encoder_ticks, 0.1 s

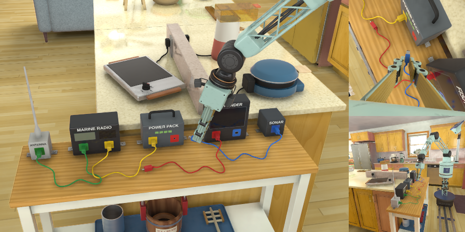R joints 29 56 81 -1 27 5, 913 -491 94, 24 -14 -96, -55 -84 -1, 14. Torso joints 236. Base. Camera 1235 668 916, -16 -83 -53, -98 19 1
2377,2683,2972,2036,2354,2109,14,236,0,0,2048

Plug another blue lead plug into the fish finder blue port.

2374,2658,3016,1937,2362,2347,0,236,0,0,2048
